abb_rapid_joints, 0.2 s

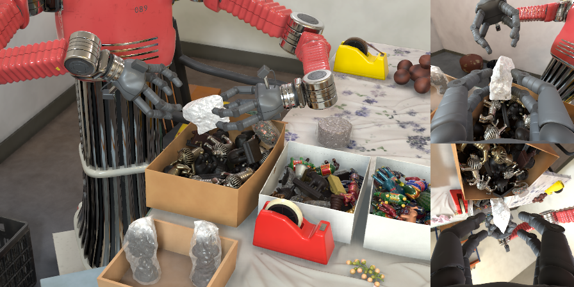R joints 82 32 -67 94 111 -60 -101, 541 37 294, -2 82 -57, -90 23 36, 56, tips 18 -36 147, 18 36 147, -18 36 147, -18 -36 147. L joints 77 40 -69 64 148 -89 6, 565 147 257, -31 -91 -28, -95 31 7, 28, tips 19 21 146, 18 -23 146, -18 -25 146, -18 23 146. Torso joints 378. Camera 1972 -308 1042, -82 26 -51, 29 96 2
T_ROB_R: MoveAbsJ [82.1,32.4,-67.1,94.4,110.6,-59.9,-101.0], vmax, fine, tool0;
T_ROB_R: g_MoveTo 56.1;
T_ROB_R: Set_thumb [18.4,-36.0,146.9];
T_ROB_R: Set_index [18.4,36.1,146.8];
T_ROB_R: Set_middle [-18.4,36.1,146.8];
T_ROB_R: Set_ring [-18.4,-36.0,146.8];
T_ROB_L: MoveAbsJ [77.1,40.2,-69.3,63.7,147.7,-88.8,5.8], vmax, fine, tool0;
T_ROB_L: g_MoveTo 27.9;
T_ROB_L: Set_thumb [18.6,20.8,145.9];
T_ROB_L: Set_index [18.4,-23.1,145.7];
T_ROB_L: Set_middle [-18.4,-25.1,146.3];
T_ROB_L: Set_ring [-18.4,22.5,145.9];
Set_torso [377.6];

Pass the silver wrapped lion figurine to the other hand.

T_ROB_R: MoveAbsJ [81.1,31.6,-67.4,94.3,109.8,-58.5,-101.3], vmax, fine, tool0;
T_ROB_R: g_MoveTo 56.0;
T_ROB_R: Set_thumb [18.4,-35.9,146.9];
T_ROB_R: Set_index [18.4,36.4,146.8];
T_ROB_R: Set_middle [-18.4,36.4,146.8];
T_ROB_R: Set_ring [-18.4,-36.4,146.8];
T_ROB_L: MoveAbsJ [77.1,40.2,-69.3,63.6,147.8,-88.9,5.8], vmax, fine, tool0;
T_ROB_L: g_MoveTo 13.3;
T_ROB_L: Set_thumb [18.4,-9.9,129.7];
T_ROB_L: Set_index [18.4,20.2,120.0];
T_ROB_L: Set_middle [-18.4,21.7,119.8];
T_ROB_L: Set_ring [-18.4,-21.6,119.7];
